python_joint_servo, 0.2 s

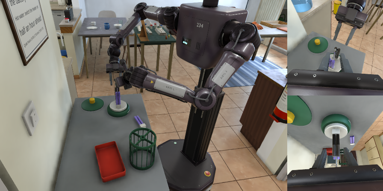R joints 62 91 -94 108 -30 25 39, 418 -307 156, 29 64 -71, -93 36 -6, 46. L joints 39 4 -45 83 -68 -22 -145, 446 -199 212, -2 -79 -62, -100 3 0, 28. Torso joints 843. Base. Camera 864 635 746, -48 -68 -55, -83 56 3
right.servo_j([1.089, 1.585, -1.642, 1.892, -0.516, 0.437, 0.686])
right.gripper.move(0.046)
left.servo_j([0.675, 0.066, -0.791, 1.444, -1.186, -0.382, -2.522])
left.gripper.move(0.028)
torso.move(0.843)
base.move(0.000, 0.000, 0.000)

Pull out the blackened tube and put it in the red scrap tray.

right.servo_j([1.084, 1.592, -1.643, 1.897, -0.506, 0.452, 0.754])
left.servo_j([0.674, 0.067, -0.790, 1.444, -1.185, -0.382, -2.522])
